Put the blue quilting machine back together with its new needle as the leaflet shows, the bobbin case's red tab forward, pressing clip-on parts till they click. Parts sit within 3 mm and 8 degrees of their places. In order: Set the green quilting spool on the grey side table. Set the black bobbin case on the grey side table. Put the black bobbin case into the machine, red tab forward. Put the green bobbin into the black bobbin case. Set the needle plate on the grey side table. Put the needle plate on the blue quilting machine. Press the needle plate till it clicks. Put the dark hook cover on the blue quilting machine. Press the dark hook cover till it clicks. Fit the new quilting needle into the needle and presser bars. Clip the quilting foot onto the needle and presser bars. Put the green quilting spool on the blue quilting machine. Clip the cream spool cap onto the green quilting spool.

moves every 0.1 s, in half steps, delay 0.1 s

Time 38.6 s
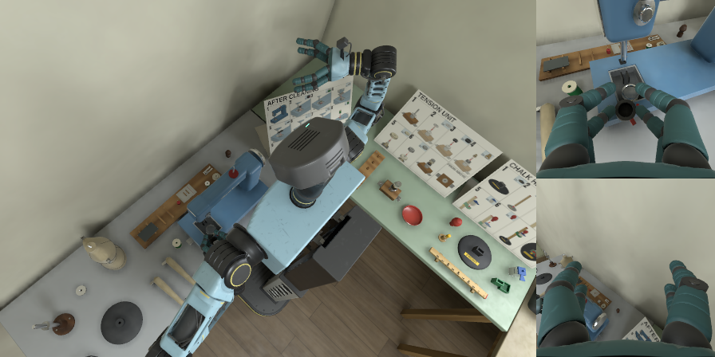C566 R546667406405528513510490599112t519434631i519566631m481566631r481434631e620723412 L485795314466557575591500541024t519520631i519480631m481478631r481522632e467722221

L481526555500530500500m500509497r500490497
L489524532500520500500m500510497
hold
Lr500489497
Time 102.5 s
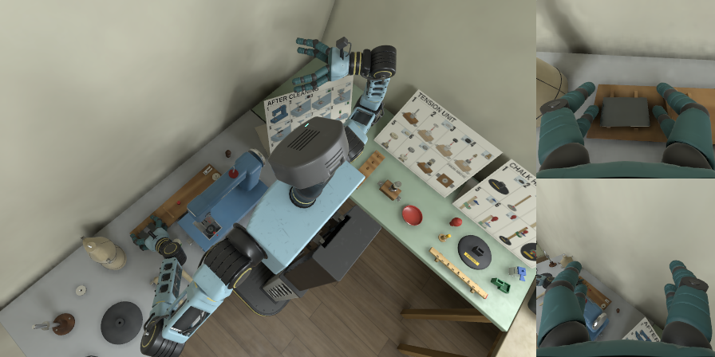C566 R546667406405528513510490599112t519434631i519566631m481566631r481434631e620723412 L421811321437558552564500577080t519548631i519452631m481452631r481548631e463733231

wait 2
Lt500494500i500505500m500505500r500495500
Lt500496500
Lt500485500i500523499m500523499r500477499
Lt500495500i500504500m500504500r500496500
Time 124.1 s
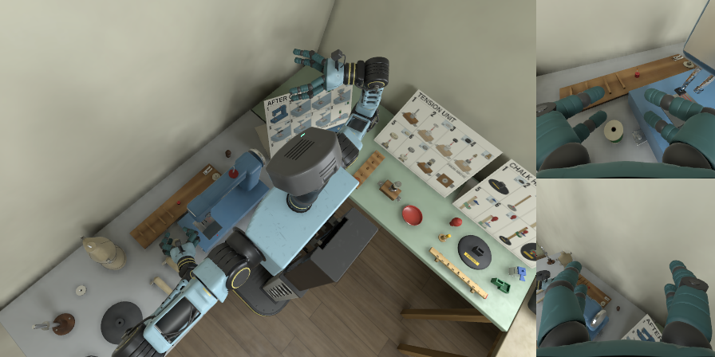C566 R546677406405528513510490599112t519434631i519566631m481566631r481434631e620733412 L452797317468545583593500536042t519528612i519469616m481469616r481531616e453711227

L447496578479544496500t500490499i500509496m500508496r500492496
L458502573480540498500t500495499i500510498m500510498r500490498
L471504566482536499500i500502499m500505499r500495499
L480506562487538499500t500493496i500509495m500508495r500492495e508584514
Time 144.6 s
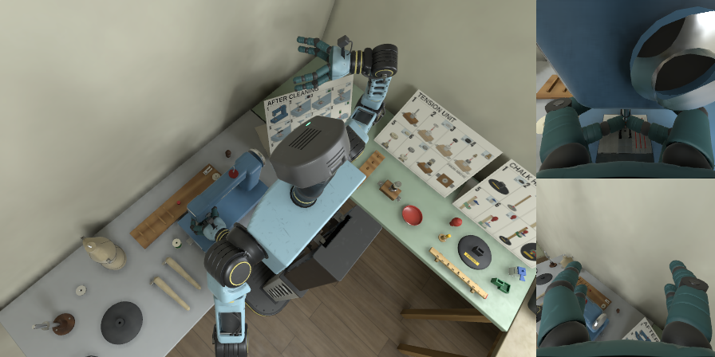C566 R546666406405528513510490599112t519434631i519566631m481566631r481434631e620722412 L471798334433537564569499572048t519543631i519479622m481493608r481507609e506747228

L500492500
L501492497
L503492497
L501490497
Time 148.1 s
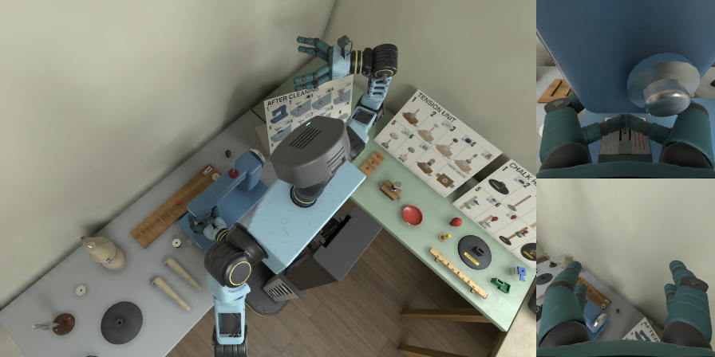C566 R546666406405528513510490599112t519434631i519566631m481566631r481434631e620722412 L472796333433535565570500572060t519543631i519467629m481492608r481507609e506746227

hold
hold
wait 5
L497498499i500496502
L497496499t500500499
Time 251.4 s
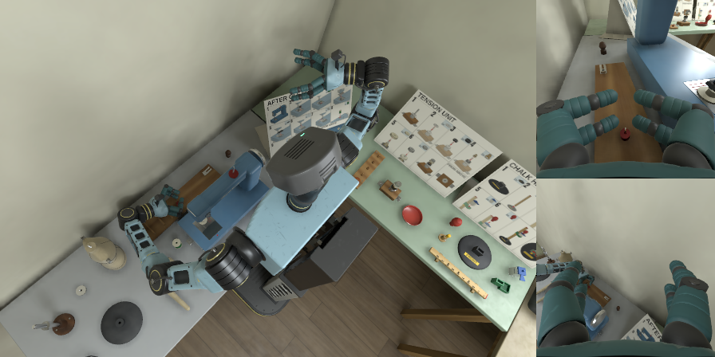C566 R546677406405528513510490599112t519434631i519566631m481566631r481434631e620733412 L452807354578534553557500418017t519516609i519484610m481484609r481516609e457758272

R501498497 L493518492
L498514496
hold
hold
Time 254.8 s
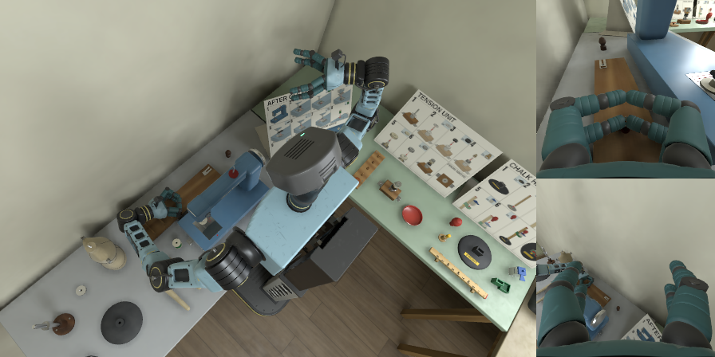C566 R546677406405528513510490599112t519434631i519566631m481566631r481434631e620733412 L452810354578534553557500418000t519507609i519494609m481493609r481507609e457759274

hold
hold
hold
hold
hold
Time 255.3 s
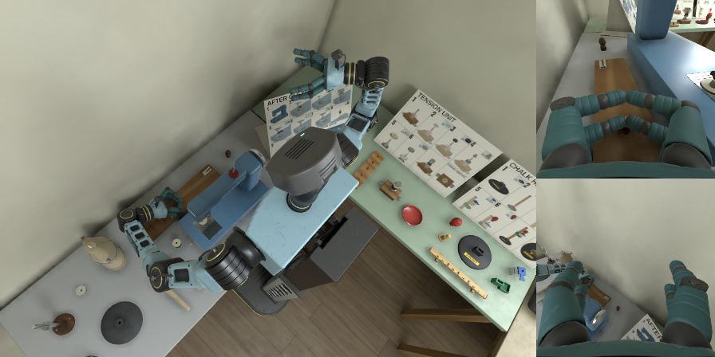C566 R546677406405528513510490599112t519434631i519566631m481566631r481434631e620733412 L452810354578534553557500418000t519507609i519494609m481493609r481507609e457759274

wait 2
L502498499
L504496498
L504490498
L502484499
L502478499
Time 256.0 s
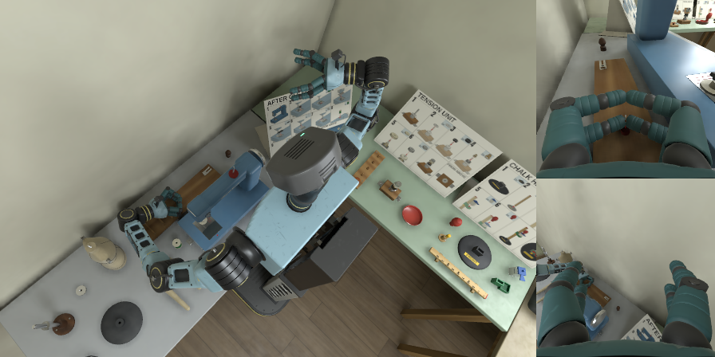C566 R546677406405528513510490599112t519434631i519566631m481566631r481434631e620733412 L452809354578534553557500418000t519507609i519494609m481493609r481507609e457759273

L502478499
L501482497
hold
hold
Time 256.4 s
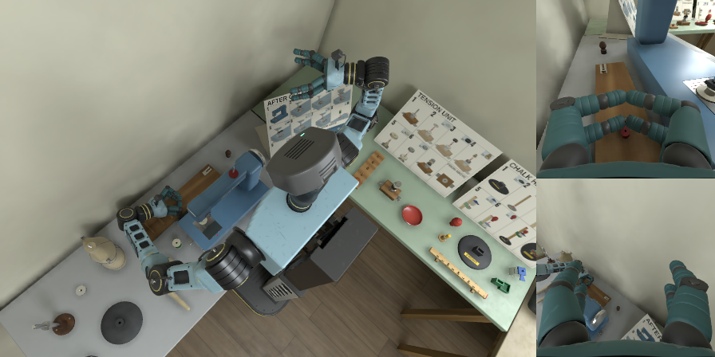C566 R546677406405528513510490599112t519434631i519566631m481566631r481434631e620733412 L452806354577534553557500418000t519507609i519494609m481493609r481507609e457758271

hold
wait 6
R501496497 L502496499
R501484497e500484500 L502484499e498482501
R501466497e500466500 L501466497e498464501
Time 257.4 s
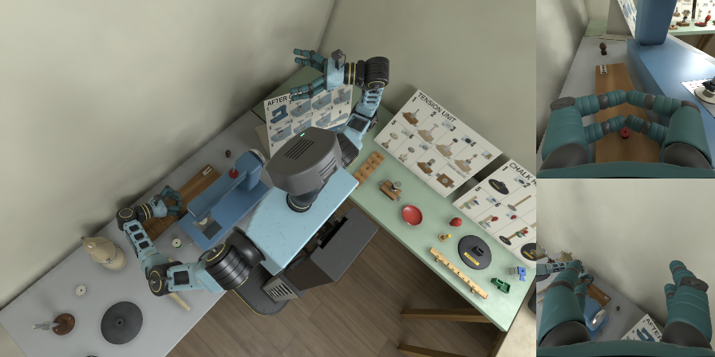C566 R546677406405528513510490599112t519434631i519566631m481566631r481434631e620732412 L452805354578534553557500418000t519507609i519494609m481493609r481507609e457758271

R501448497e500450500 L499448498e498448501
R503442497e500444500 L501442497e499442503
R503446497e499448498 L501446497e500446504
R501462497e499464498 L501462497e500460504
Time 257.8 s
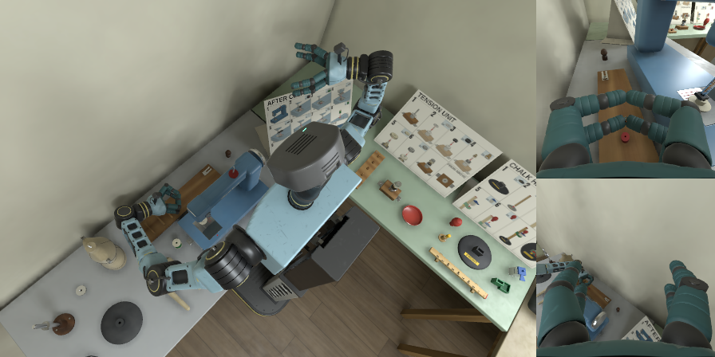C566 R546669406405528513510490599112t519434631i519566631m481566631r481434631e620724412 L452798354578534553557500418000t519507609i519494609m481493609r481507609e456749271

hold
hold
hold
hold
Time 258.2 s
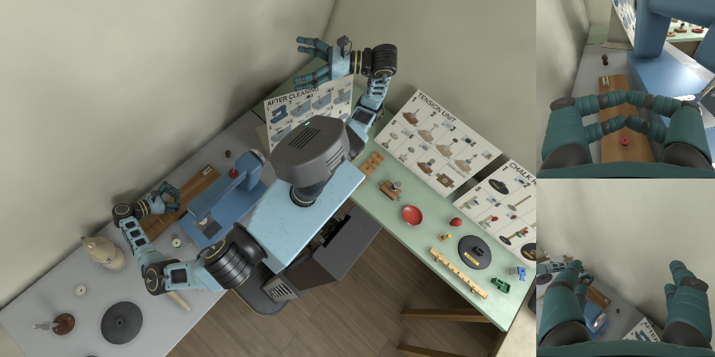C566 R546666406405528512510490599112t519434631i519566631m481566631r481434631e620722412 L452794354578534553557500418000t519507609i519494609m481493609r481507609e456747271

hold
L497500493498496505500
L495502487495492509500
L490504480491486515500
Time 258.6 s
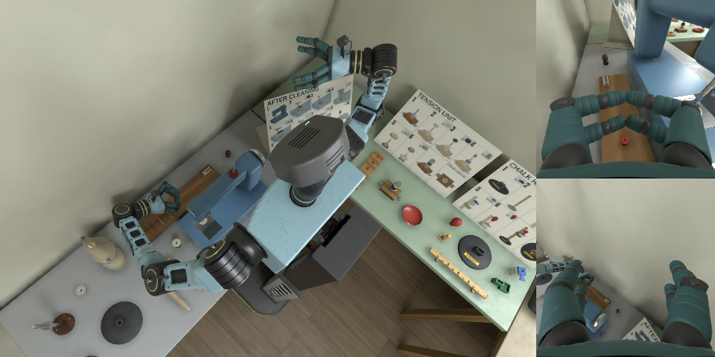C566 R546666406405528513510490599112t519434631i519566631m481566631r481434631e620722412 L452795354577535554557500418000t519507609i519494609m481493609r481507609e456747271

L488504475488482518500
L485504469486480519500
L486502465484478519500
L489500461483476518500
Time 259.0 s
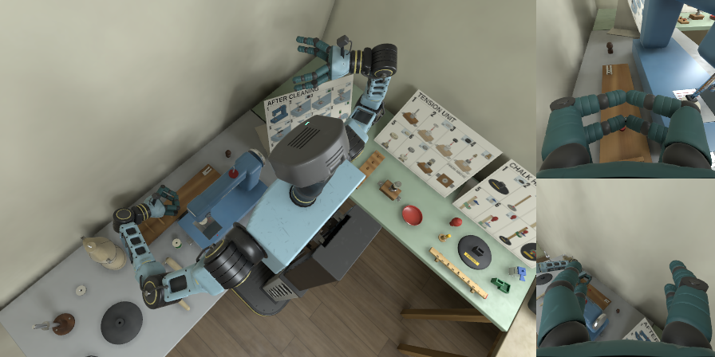C566 R546666406405528512510490599112t519434631i519566631m481566631r481434631e620722412 L450796349566547558566500425000t519507609i519494609m481493609r481507609e457745259

L492498458483472518500
L496498454483472516500
L499498449484470515500
L502498445486470512500
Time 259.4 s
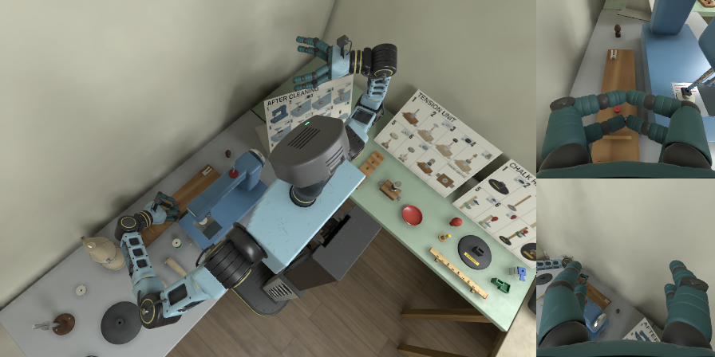C566 R546666406405528512510490599112t519434631i519566631m481566631r481434631e620722412 L448796344553558562575500434000t519507609i519494609m481493609r481507609e457741250

L504500442487468510500
L508500441488468507500
L514500438490466506500
L517500437491466506500
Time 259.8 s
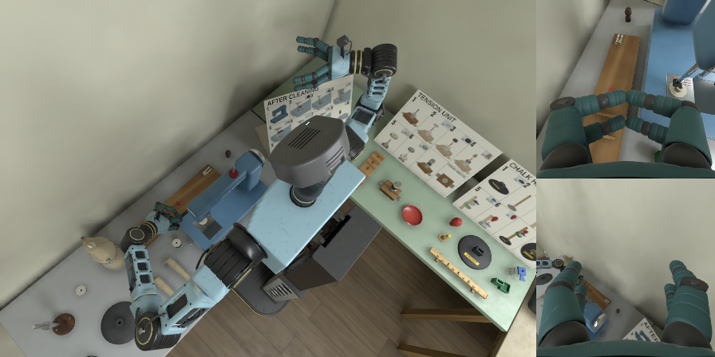C566 R546666406405528512510490599112t519434631i519566631m481566631r481434631e620722412 L448796335538565565586500449000t519507609i519494609m481493609r481507609e459733237

L522500437493466503500
L528500441494466502500e487402458
L534500445496464502500
L542498450500464500500
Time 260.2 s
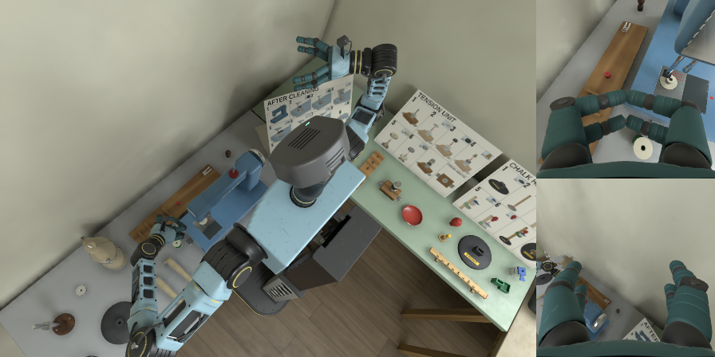C566 R546666406405528512510490599112t519434631i519566631m481566631r481434631e620722412 L452797324522569569595501469000t519507609i519494609m481493609r481507609e458715226

L545498456502464499500
L547498466504468498500
L543502474504470498500
L545504477504472498500e538508465
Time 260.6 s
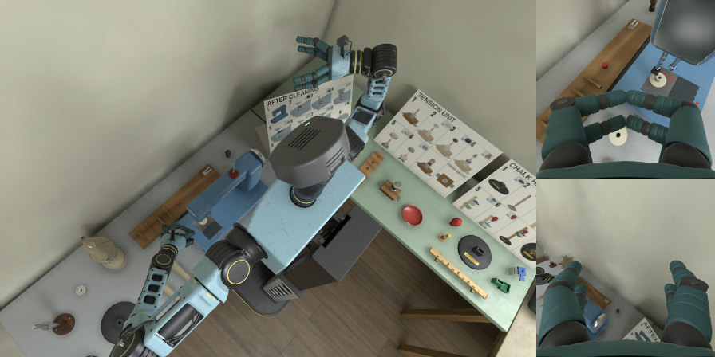C566 R546666406405528513510490599112t519434631i519566631m481566631r481434631e620722412 L457796319510568572599501485000t519507609i519494609m481493609r481507609e455704226

L549502478504470500500e567530451
L554502480504468500500e597546437
R503500497 L560500482504464500500e621556436
L558500489506466500500e622556448
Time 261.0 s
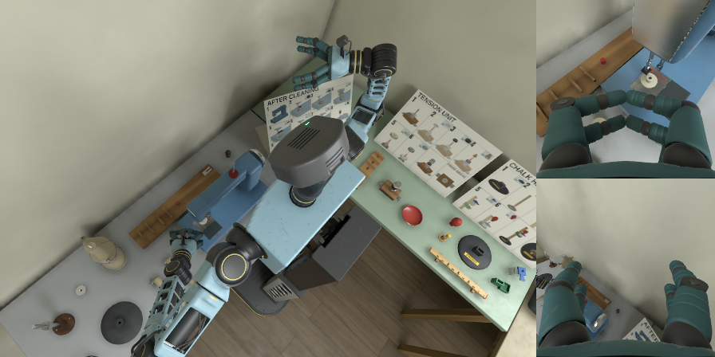C566 R546666406405528512510490599112t519434631i519566631m481566631r481434631e620722412 L465796315496566575600501505000t519507609i519494609m481493609r481507609e467710217

L554496495509466501500e602544465
L550496501512466502500e597540473
L546496507512464502500e607544482
L541496511512464502500
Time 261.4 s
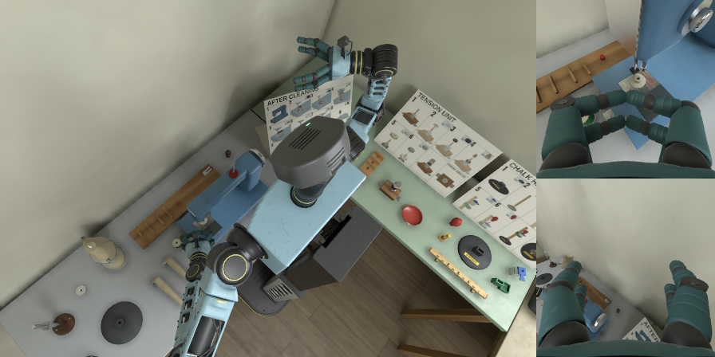C566 R546666405405528513510490599112t519434631i519566631m481566631r481434631e620722412 L473796315481562576597501524000t519507609i519494609m481493609r481507609e484717211

L536498515512464504500
L531498518512466504500
L524500521513466505500
L516502524514468507500
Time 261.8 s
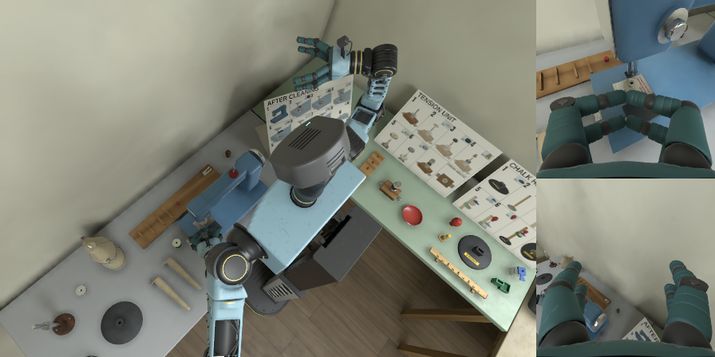C566 R546666405405528513510490599112t519434631i519566631m481566631r481434631e620722412 L478796317467557575592501540000t519507609i519494609m481493609r481507609e501723211

L510504524516468508500e683530568
L507504523515468509500e671522581
L507506523515468509500e629520577
L506506526515470509500e560526551
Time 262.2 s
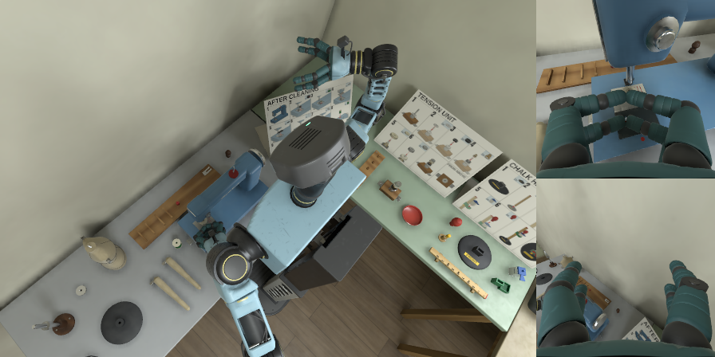C566 R546666406405528513510490599112t519434631i519566631m481566631r481434631e620722412 L479796321449548571581501558000t519507609i519494609m481493609r481507609e534729223

L501504528513472512500
L495502526513476512500
L492500523511480511500
L493500520509486507500
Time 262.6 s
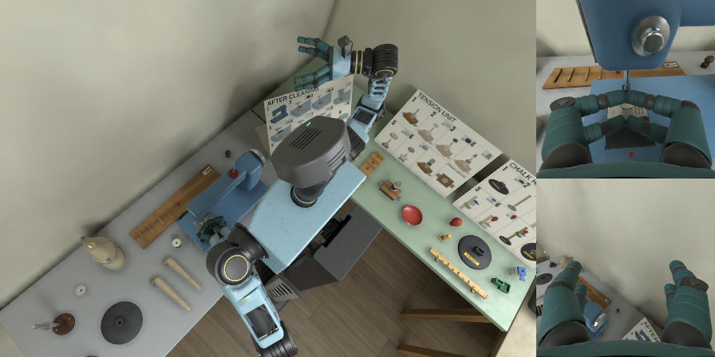C566 R546666406405528513510490599112t519434631i519566631m481566631r481434631e620722412 L479797326436540566572501569000t519507609i519494609m481493609r481507609e535734228

hold
L496500506503496501500
hold
hold
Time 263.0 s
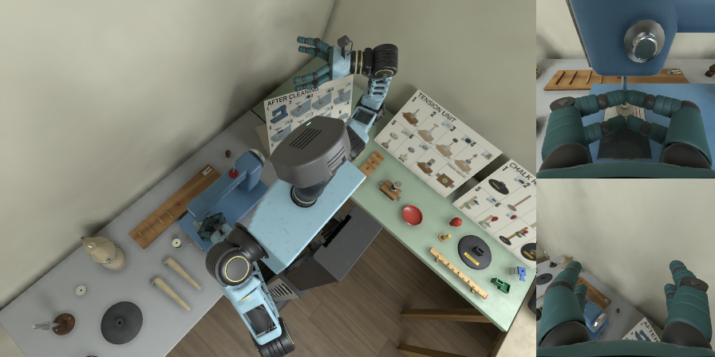C566 R546666406405528513510490599112t519434631i519566631m481566631r481434631e620722412 L478796327433538564569500572000t519507609i519494609m481493609r481507609e535737230

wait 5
L498502501
hold
hold
L499500498
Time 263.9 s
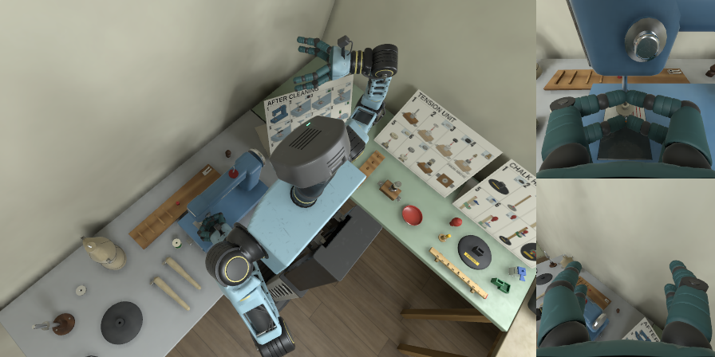C566 R546666406405528513510490599112t519434631i519566631m481566631r481434631e620722412 L478797328433538564569500572000t519507609i519494609m481493609r481507609e535737230

hold
Lt500499502i500502500
hold
Lt500499502i500501501
Lt500500502i500500501
Lt500501502i500500501
Lt500501502i500500501
Lt500501502i500500501
Lt500501502i500500501
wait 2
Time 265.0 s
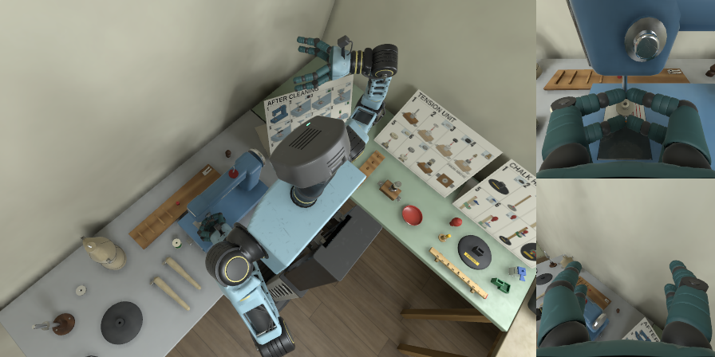C566 R546666406405528513510490599112t519434631i519566631m481566631r481434631e620722412 L478797327433538564569500572000t519509614i519492613m481493609r481507609e535737230

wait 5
Lt500507504i500502501
Li500498502
Li500496503
Lt500507503i500496502
Lt500507503i500496502
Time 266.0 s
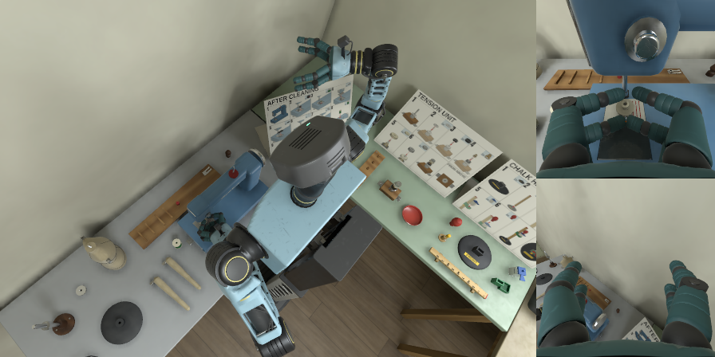C566 R546666406405528513510490599112t519434631i519566631m481566631r481434631e620722412 L478797327433538564569500572008t519515618i519491615m481493609r481507609e535737230

Lt500507503i500496502
Lt500505502i500496502
Lt500504502i500496502
hold
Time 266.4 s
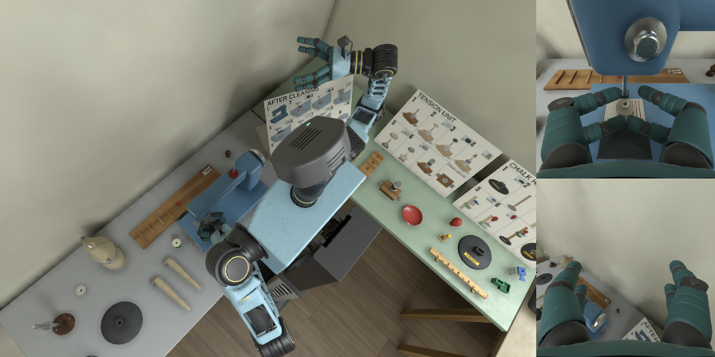C566 R546666406405528513510490599112t519434631i519566631m481566631r481434631e620722412 L478797327433538564569500572023t519524623i519485617m481493609r481507609e535737230

hold
Le482504492
Le449512480
Le414520470
L497500499e388526470
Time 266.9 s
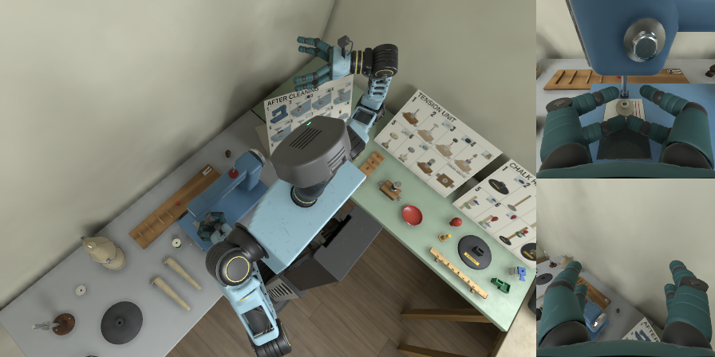C566 R546666406405528513510490599112t519434631i519566631m481566631r481434631e620722412 L478796328433537564569500572024t519525623i519485618m481493609r481507609e533737229

Le375526475
Le371524486
Le396518495
hold
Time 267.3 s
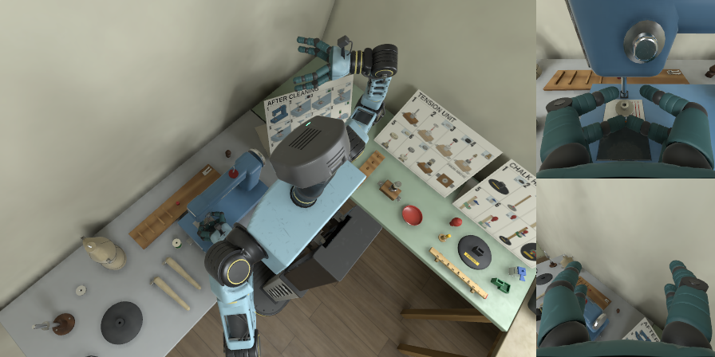C566 R546666406405528512510490599112t519434631i519566631m481566631r481434631e620722412 L478796328433537564569500572024t519525623i519485618m481493609r481507609e514741224

hold
hold
hold
L499500498
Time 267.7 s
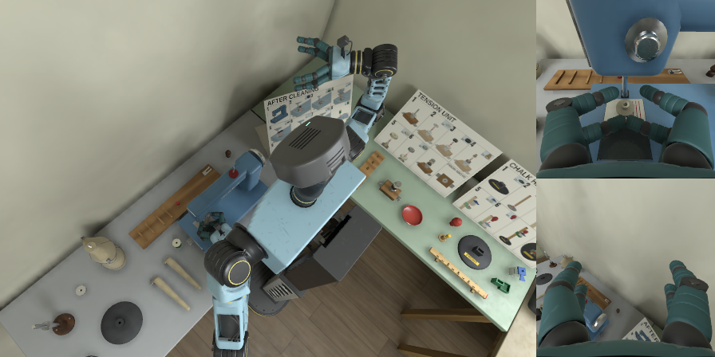C566 R546666406405528513510490599112t519434631i519566631m481566631r481434631e620722412 L478797328433538564569500572024t519525623i519485618m481493609r481507609e507742224

hold
L494502502
L489502509
L482502514
L477502518
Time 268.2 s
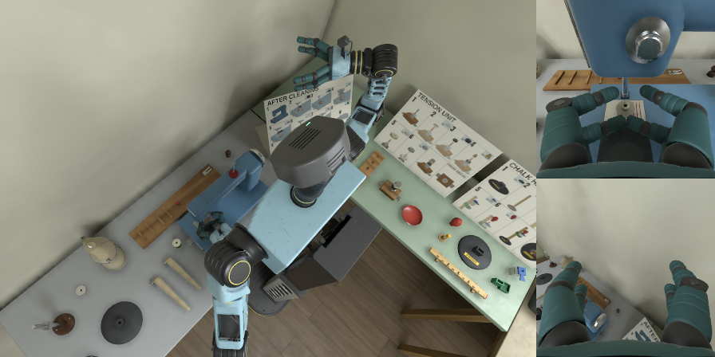C566 R546666406405528513510490599112t519434631i519566631m481566631r481434631e620722412 L477797329433538564569500572024t519525623i519485618m481493609r481507609e506743225

L479502517500498500500
L482504514
L487504510
L490504508
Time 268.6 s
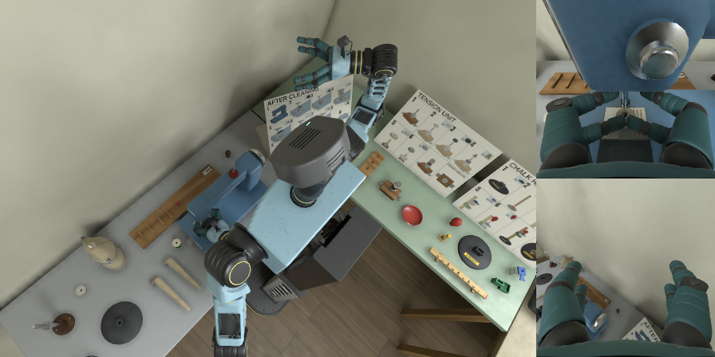C566 R546666406405528513510490599112t519434631i519566631m481566631r481434631e620722412 L474797331433538564569500573024t519525623i519485618m481493609r481507609e506745227

L493502505
hold
L496500502
hold
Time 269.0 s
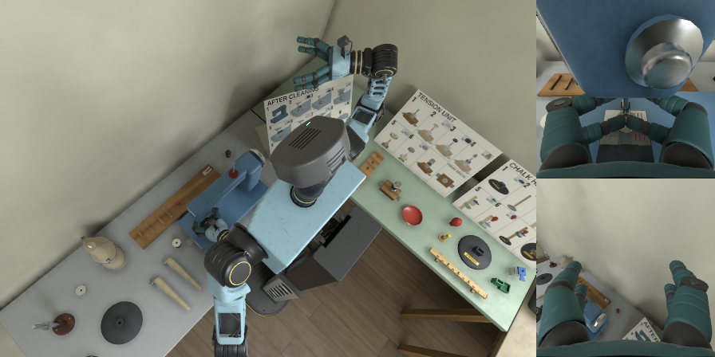C566 R546666406405528513510490599112t519434631i519566631m481566631r481434631e620722412 L473798332433538564569501573024t519525623i519485618m481493609r481507609e506746227

hold
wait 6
L499502498502500499500
L496502502
L494502502
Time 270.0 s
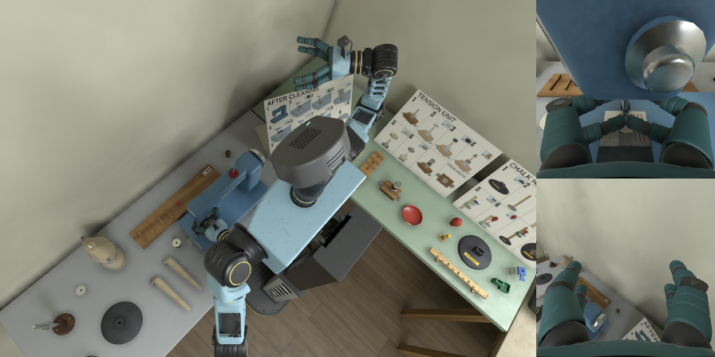C566 R546666406405528513510490599112t519434631i519566631m481566631r481434631e620722412 L473798332433538564569500573024t519525623i519485618m481493609r481507609e506746228

hold
L494500502
L495500504
hold
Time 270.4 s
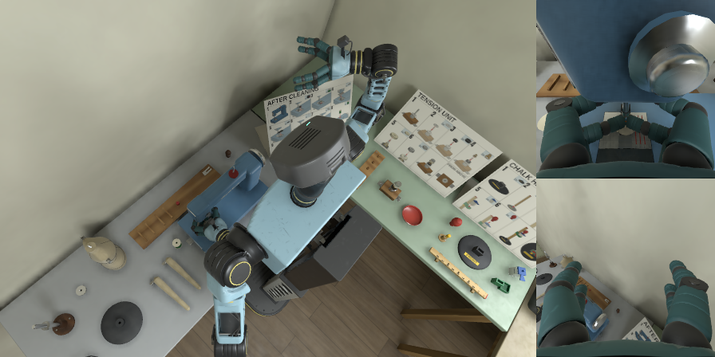C566 R546666406405528513510490599112t519434631i519566631m481566631r481434631e620722412 L472798333433537564569500573024t519525623i519485618m481493609r481507609e506746228

hold
hold
hold
hold
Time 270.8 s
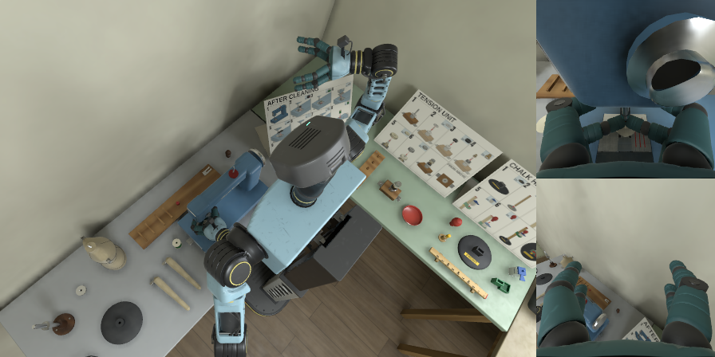C566 R546666406405528513510490599112t519434631i519566631m481566631r481434631e620722412 L472798333433537564569500573024t519525623i519485618m481493609r481507609e506747228

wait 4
L497500499
hold
hold
L497498499
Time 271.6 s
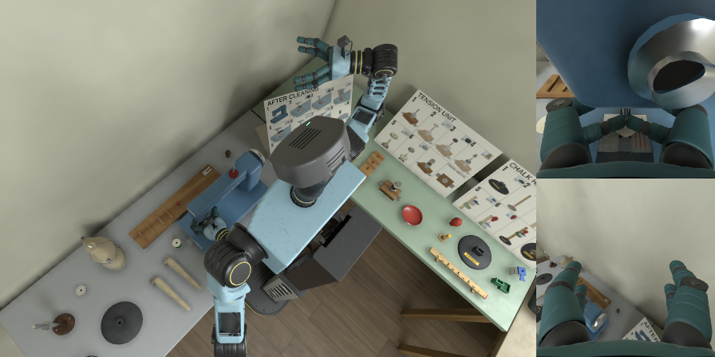C566 R546666406405528513510490599112t519434631i519566631m481566631r481434631e620722412 L471798334433537564569500573024t519525623i519485618m481493609r481507609e506747228

hold
L499496498
L499494498
L499494498
L499494498
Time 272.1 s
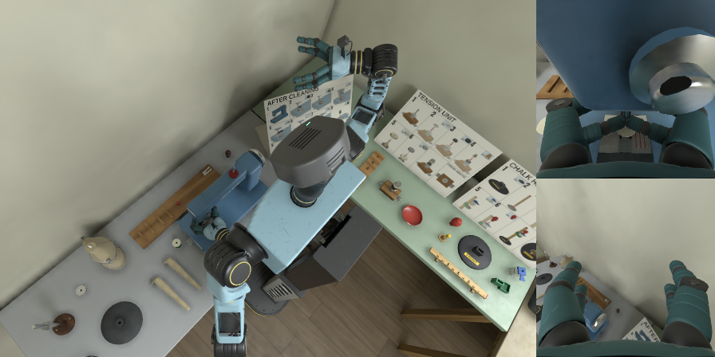C566 R546666406405528513510490599112t519434631i519566631m481566631r481434631e620722412 L471797334433537564569500573024t519525623i519485618m481493609r481507609e506747228

L499494498
hold
hold
Lt500503502i500498502
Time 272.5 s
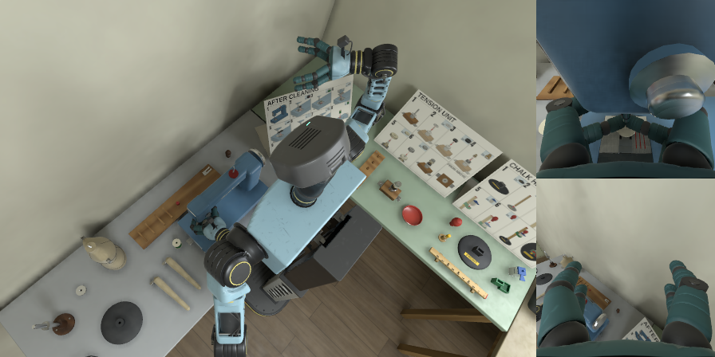C566 R546666406405528513510490599112t519434631i519566631m481566631r481434631e620722412 L471797333433537564569500573024t519525623i519485618m481493609r481507609e506746228

Lt500502502
Lt500502502
Lt500502502i500498502
Lt500503502
Lt500503502
Lt500504502i500498502
hold
